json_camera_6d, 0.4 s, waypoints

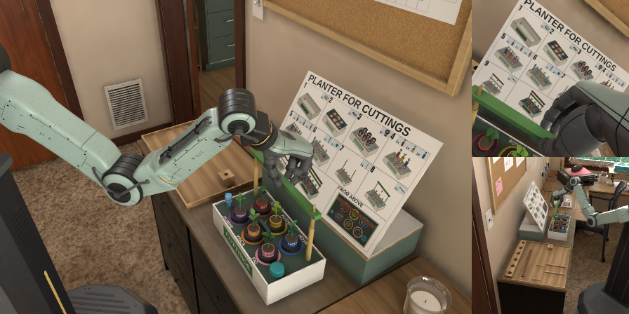R 115 49 938, 4 78 62, 91 -29 31, 13, tips 20 39 149, 31 71 150, 9 72 150, -13 52 67. Base. Camera 1604, -2 -80 -60
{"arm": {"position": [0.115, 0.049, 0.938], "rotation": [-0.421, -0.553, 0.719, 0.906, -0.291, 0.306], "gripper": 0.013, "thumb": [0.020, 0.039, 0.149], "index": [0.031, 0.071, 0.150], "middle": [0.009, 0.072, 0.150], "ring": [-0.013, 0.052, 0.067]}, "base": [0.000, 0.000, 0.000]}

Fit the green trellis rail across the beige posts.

{"arm": {"position": [0.117, 0.075, 0.959], "rotation": [-0.421, -0.553, 0.719, 0.906, -0.292, 0.306], "gripper": 0.000, "thumb": [0.022, 0.051, 0.146], "index": [0.030, 0.063, 0.148], "middle": [0.008, 0.068, 0.148], "ring": [-0.013, 0.052, 0.067]}, "base": [0.000, 0.000, 0.000]}
